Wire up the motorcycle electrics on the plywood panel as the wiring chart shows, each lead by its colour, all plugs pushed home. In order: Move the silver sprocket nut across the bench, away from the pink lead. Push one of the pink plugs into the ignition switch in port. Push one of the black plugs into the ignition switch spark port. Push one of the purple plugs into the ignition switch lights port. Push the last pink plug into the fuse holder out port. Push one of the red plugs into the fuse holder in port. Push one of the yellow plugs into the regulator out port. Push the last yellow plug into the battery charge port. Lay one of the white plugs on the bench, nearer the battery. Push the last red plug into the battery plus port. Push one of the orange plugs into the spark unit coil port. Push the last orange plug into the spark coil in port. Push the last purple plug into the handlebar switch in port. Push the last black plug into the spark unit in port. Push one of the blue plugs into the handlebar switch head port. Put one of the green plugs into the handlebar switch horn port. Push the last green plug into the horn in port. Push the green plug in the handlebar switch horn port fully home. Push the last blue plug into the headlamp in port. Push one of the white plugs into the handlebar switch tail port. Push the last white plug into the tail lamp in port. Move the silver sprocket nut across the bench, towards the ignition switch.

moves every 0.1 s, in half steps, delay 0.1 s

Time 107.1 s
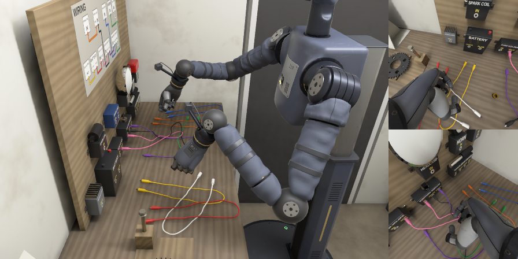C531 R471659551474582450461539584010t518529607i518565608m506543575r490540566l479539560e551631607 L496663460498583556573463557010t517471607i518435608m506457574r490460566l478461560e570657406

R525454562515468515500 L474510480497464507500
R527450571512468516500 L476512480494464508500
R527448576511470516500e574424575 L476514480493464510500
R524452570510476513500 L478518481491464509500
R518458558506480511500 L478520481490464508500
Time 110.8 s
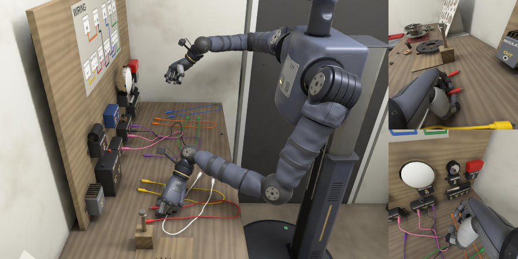C531 R479641578475584452429517568010t518529607i518565608m506543575r490540566l479539560e575605631 L473700444448586500500500600003t518466606i518440608m506457574r489460566l478461560e566662427

Lt500499500i501505500
Lt500501500i500501500
Lt500497498i500505497m500500499r500500499l501500499
Lt501492496i502509495m500500497r500500497l501500497
Lt501488494i502512493
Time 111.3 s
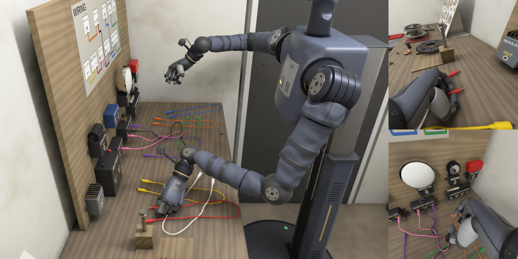C531 R479641578475584452429517568010t518529607i518565608m506543575r490540566l479539560e575605631 L472700444448586500501500600001t518466606i519444608m506457573r490460565l479461559e566662427

L500506500i502511494m500500497r500500497l501500497
Lm500500497r500500497
Lt501488494m500500497l501500497
Lm500500497r500500497
hold
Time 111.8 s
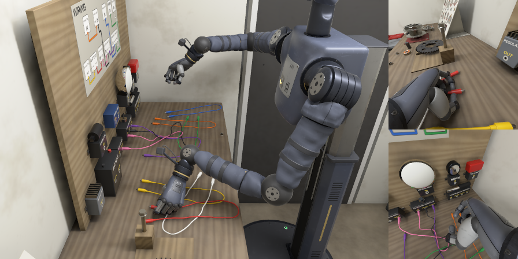C531 R479641578475584452429517568010t518529607i518565608m506543575r490540566l479539560e575605631 L472700444448586501501500600000t517465606i523444608m506457568r490460561l479461555e566662427

L501504503m500500497r500500497l500500498
L501498503
L499490502i498512493m500500497r500499497l500499498
L500482500t502490494i498510494m500499498
L500474500500500500500t501493496i497507496l500499499
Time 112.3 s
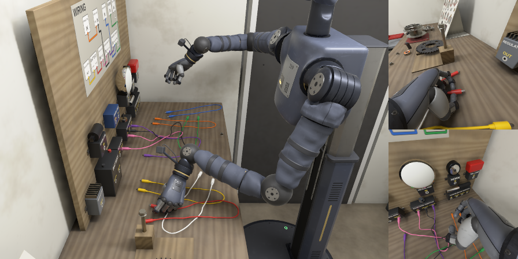C531 R479641578475584452429517568010t518529607i518565608m506543575r490540566l479539560e575605631 L472698444448586501501499600000t517465607i522444608m507456564r490459558l479460552e566662427

L501470498t501494497i498506497m500499499r500499499l500499499
L501476498m500499499
Lr499499499l500499500
L500498500r499499499l500499500
hold
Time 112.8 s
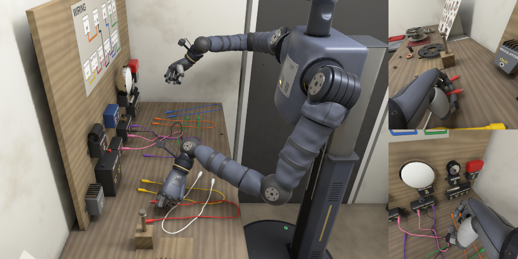C531 R479641578475584452429517568010t518529607i518565608m506543575r490540566l479539560e575605631 L473693444449586501501499600001t517465606i519444608m506455562r490458556l478458551e566662427

hold
L498476505509500500500
L496454514518500499500
L493446534527500499500e482496512
L490450552534500498500
L484460565537500497500
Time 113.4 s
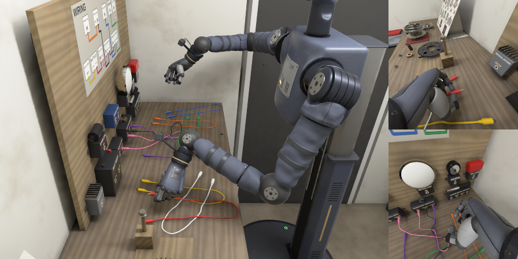C531 R479641578475584452429517568010t518529607i518565608m506543575r490540566l479539560e575605631 L471684450449585514501484599001t517465606i519444608m506455562r490458556l478458551e562661430

L481472577537500497500
L480484583537502497500e479490547
L478490584538502497500e471484524
L474498587538500497500r500499500e463480505
L471504588538500497500t502493497i502508496e460478502
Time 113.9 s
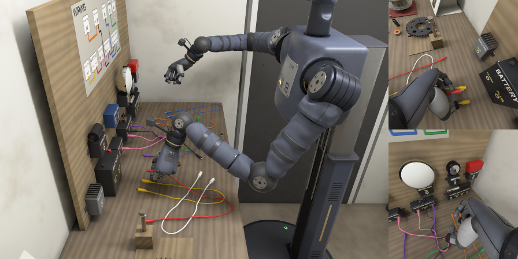C531 R479641578475584452429517568010t518529607i518565608m506543575r490540566l479539560e575605631 L466678473451575544500450587001t517465606i519444608m506455562r490458556l478458551e554658439

L469510589537502497500t502491496i502509495e471482520
L465516592536502498500t502490495i502510494e474482528
L459522591538502499500t501489494i501511493e467476516
L454528583538502499500t501488494i500512493e458468505
L453530566531502499500t502487493e457466503
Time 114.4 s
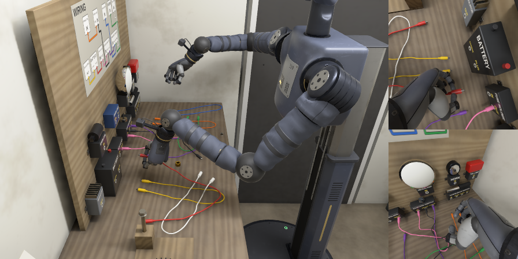C531 R479641578475584452429517568010t518529607i518565608m506543575r490540566l479539560e575605631 L457681496452559565500426567001t517466607i523445608m506455562r490457556l478458551e547653443

L456530548522502499500e461466504
L463526529513500499500t504487493i498511493e465468504
L469522515504500500500e470468504
L479516504e477476503
L485510500e486484502
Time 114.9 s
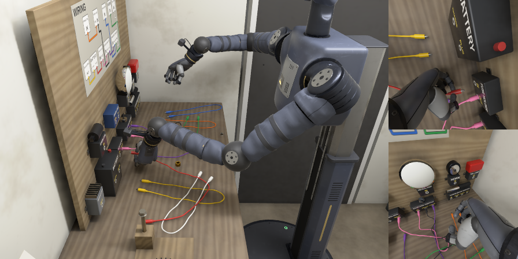C531 R479641578475584452429517568010t518529607i518565608m506543575r490540566l479539560e575605631 L445688509453546575500415552000t517465607i520445608m506455562r490457556l478458551e535642445

Lt503489494i501510494r500500499e493492501
Lt503493496i501506496
Lt502494497i501505497
hold
hold
